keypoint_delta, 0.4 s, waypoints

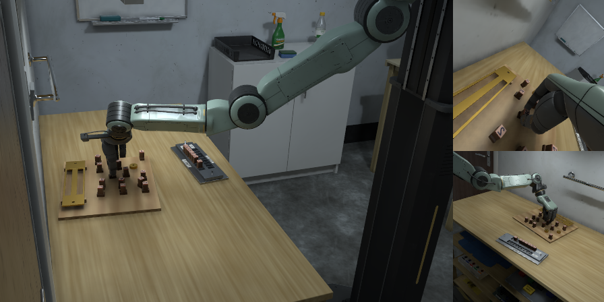R -324 729 1362, -1 100 6, -32 -6 95, 2, tips 19 40 148, 21 70 150, 8 52 87, -13 48 77. Base. Camera 774, 2 43 90, 100 -4 0

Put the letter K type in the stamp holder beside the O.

R511475505498500505498500495t501508498i501494498m500500494r500500495 B500500500
